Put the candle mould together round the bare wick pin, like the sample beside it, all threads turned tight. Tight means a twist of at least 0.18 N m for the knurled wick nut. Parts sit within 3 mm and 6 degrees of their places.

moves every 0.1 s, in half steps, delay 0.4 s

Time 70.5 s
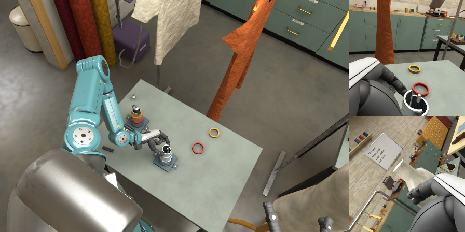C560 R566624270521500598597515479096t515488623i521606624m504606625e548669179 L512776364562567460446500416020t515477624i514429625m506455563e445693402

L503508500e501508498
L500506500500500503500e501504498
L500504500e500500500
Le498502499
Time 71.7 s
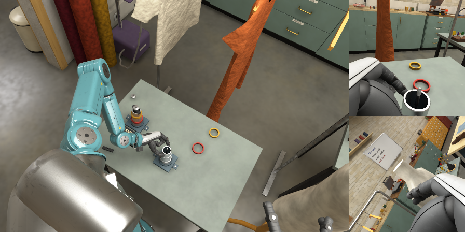C560 R566623270521500598597515479096t515488623i521606624m504606625e548669179 L513780364561568460446500416020t515477624i515429625m506455563e445695401

L496458502490500484500t500506500i500495500m500500502
L495442503488500483500t500511500i500489500m500501506e447476496
L502428507488500477500t500515500i500484500m500502507
L514428514486500476500t500517500i500482500m500501507
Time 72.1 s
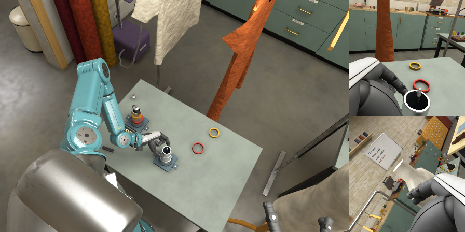C560 R566623270521500598597515479096t515488623i521606624m504606625e548669179 L513778364563566459446500416024t515480624i515427625m506455563e443694401

L546460526491504485500t500514500i500487500m500500506
L574500542497508497500i501493500
L588528547502512504500m500500503
L586540546505514507500
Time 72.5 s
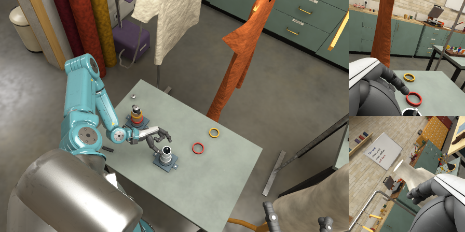C560 R566623270521500598597515479096t515488623i521606624m504606625e548669179 L513764365572552454446500416042t515492624i514414625m506457569e433688401

L583548544507516508500
L577556541507516508500
L571566536508516506500
L563576530508516506500
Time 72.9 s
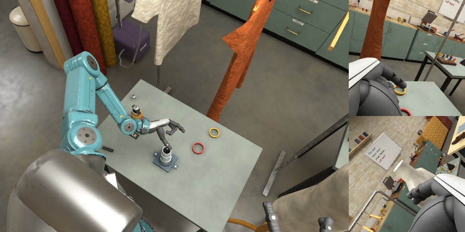C560 R566623270521500598597515479096t515488623i521606624m504606625e548669179 L528765373569550448440499420058t515504624i515404625m506457574e441691402

L549584522508512506500e580548477
L536582513506508505500
L523568506505506504500
L509550502
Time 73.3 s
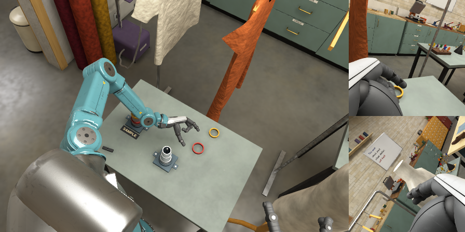C560 R566623270521500598597515479096t515488623i521606624m504606625e548669179 L545778380559556442430500429058t515504624i515404625m506457574e457700400

L504526501502500501500
hold
hold
L499500502500500500500
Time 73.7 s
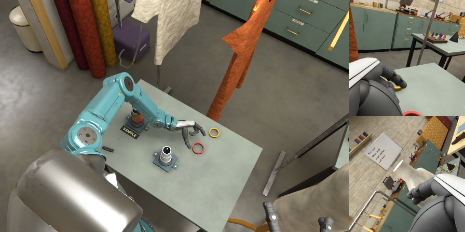C560 R566623270521500598597515479096t515488623i521606624m504606625e548669179 L551794382553560440425500434058t515504624i515404625m506457574e469709394

hold
hold
L503512497t501497500i500503500
L508526493t501495500i500505500
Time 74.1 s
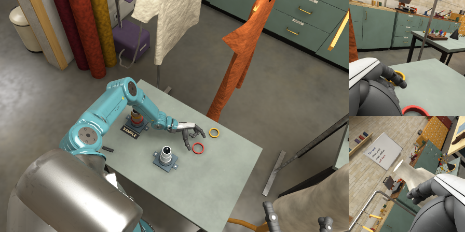C560 R566623270521500598597515479096t515488623i521606624m504606625e548669179 L552797382553560440425500434058t515504624i515404625m506457574e470710393

L510534490i500505500
L508534491t500495500i500504500
L508532491t500496500i500505500
L506528492t500487500i500513500m500500498
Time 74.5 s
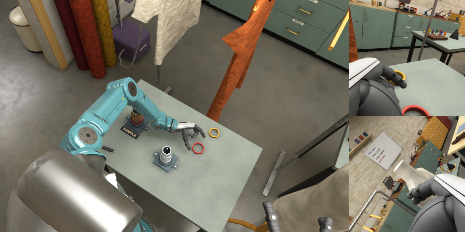C560 R566623270521500598597515479096t515488623i521606624m504606625e548669179 L552798382553560440425500434056t515502624i515405625m506457574e471712392

L505518497t500499500i499500500m500499500
Li500497500
Lt499506500i500492500m500500501
Li500494500
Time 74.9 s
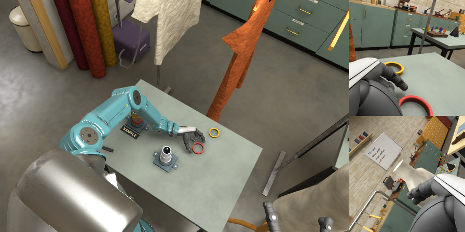C560 R566623270521500598597515479096t515488623i521606624m504606625e548669179 L554805380553560440425500434047t515496624i515412625m506457574e475718387

Lt498499500i499502500
Lt498492500i499510500
L498502499502500501500t499489500
Lt499498500i499500500
